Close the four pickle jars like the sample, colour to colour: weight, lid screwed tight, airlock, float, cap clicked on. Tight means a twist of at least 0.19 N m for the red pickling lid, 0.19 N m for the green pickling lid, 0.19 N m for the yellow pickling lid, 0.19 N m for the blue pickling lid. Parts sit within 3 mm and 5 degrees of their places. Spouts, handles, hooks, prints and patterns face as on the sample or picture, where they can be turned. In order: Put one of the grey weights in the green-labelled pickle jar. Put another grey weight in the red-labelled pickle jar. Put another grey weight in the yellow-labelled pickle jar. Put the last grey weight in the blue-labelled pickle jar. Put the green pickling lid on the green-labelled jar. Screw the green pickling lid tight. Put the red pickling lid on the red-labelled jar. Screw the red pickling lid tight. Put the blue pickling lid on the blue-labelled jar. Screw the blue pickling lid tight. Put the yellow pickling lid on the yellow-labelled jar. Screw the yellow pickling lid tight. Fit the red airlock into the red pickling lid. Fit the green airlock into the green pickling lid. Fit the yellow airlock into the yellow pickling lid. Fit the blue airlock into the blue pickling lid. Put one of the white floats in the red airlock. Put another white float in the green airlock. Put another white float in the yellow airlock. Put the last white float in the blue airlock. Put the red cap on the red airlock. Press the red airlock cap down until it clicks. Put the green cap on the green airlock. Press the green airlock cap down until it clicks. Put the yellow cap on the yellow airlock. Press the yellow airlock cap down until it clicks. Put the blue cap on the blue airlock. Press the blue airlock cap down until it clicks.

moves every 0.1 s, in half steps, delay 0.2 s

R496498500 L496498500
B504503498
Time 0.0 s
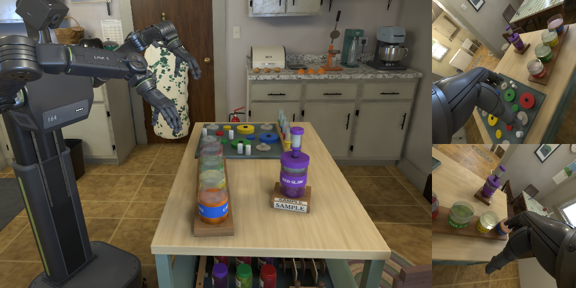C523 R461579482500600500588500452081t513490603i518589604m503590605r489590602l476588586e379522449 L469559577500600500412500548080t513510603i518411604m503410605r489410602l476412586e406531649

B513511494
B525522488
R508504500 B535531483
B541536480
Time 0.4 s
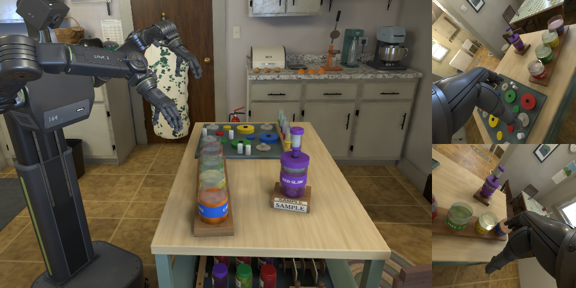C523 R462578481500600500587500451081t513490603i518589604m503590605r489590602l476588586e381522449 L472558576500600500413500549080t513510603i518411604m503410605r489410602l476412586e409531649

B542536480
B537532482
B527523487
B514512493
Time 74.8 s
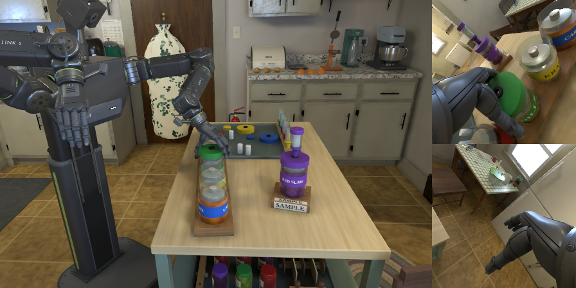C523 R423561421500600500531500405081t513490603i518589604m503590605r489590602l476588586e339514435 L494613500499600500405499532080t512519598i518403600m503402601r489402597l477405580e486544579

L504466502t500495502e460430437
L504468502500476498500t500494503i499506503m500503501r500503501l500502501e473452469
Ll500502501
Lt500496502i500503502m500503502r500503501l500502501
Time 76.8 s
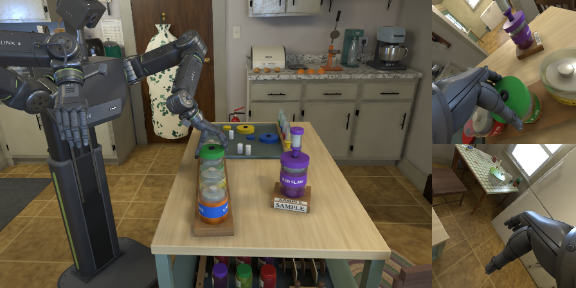C523 R423561421500600500531500405081t513490603i518589604m503590605r489590602l476588586e339514435 L495609499500600500402500481080t513511602i518410604m503413605r489417602l477412585e478528562

hold
Ll500502501
hold
hold
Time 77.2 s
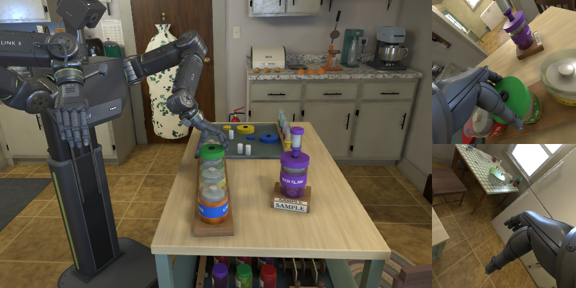C523 R423561421500600500531500405081t513490603i518589604m503590605r489590602l476588586e339514435 L495609499500600500402500480080t513511603i518410604m503414605r489418602l477411585e478528562

L498504502500516500500t500485504m500505501r500502500l500499499e498492504
L498504502500534500500l500498499
L498504502500558500500t501484504
L496504502500578500500
L496506502500604502500l500501501e530526593
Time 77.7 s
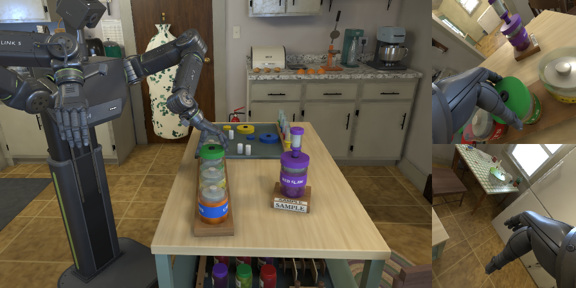C523 R423561421500600500531500405081t513490603i518589604m503590605r489590602l476588586e339514435 L495609499500600500401500489080t512511603i518410604m503414605r489418602l476410584e478527563

L496504502500626500500l500502501e539554621
L496504504500642500500
L496506506500648500500e525560619
L496506506498640500500r501503501l500499499
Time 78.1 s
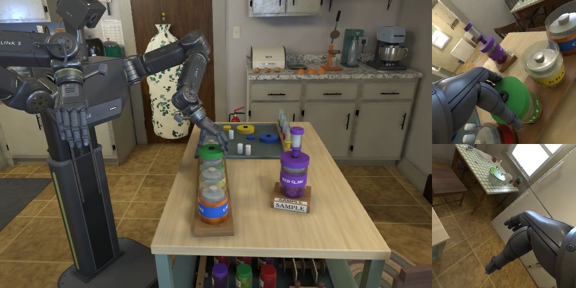C523 R423561421500600500531500405081t513490603i518589604m503590605r489590602l476588586e339514435 L495609499499600501413499549080t512511603i518410604m503414605r489418602l476412585e483532579

L496506506498626498500e510548568
L498504504496608498500
L498504504496598498500i500510503m500507500r501502500l500499499
L500504504498598500500
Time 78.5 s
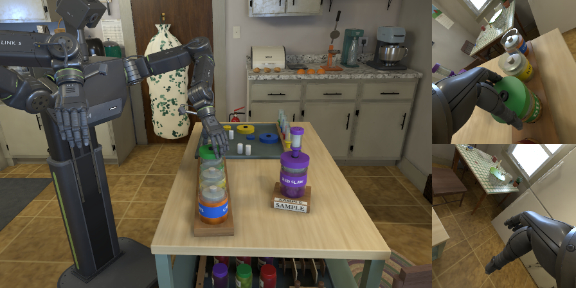C523 R423561421500600500531500405081t513490603i518589604m503590605r489590602l476588586e339514435 L495609500500600502458498591080t513510603i518410604m503413605r489418602l476411585e484536590

L500506506498606500500
L500506506500622502500
L498506506498636502500
L498506506498648502500e506564412
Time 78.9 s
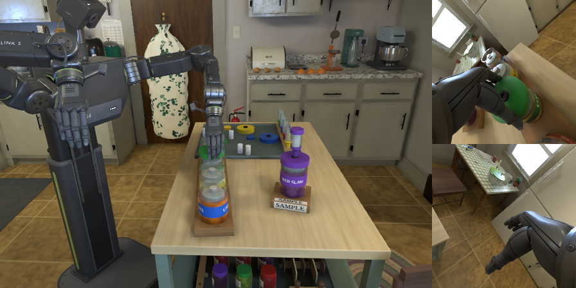C523 R423561421500600500531500405081t513490603i518589604m503590605r489590602l476588586e339514435 L495609500501600501509498600080t514510603i518410604m503414605r489418602l476410584e486544593

L498506508498646504500t498484503r500503500
L498506506498610504500
L498504506498566504500
hold
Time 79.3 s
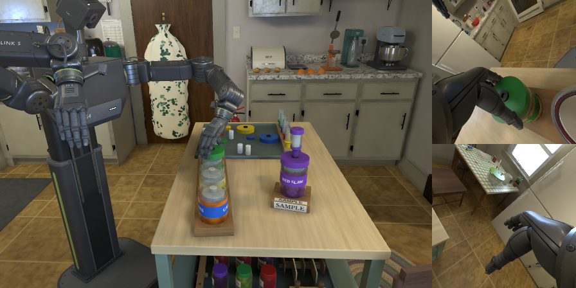C523 R423561421500600500531500405081t513490603i518589604m503590605r489590602l476588586e339514435 L495609500501600501573499568080t513510604i518410604m503413605r489418602l476410584e487554584

Lt500482504i500510503
Lt501480504i500511503m500507501
hold
Lt501483504i500508503m500505501
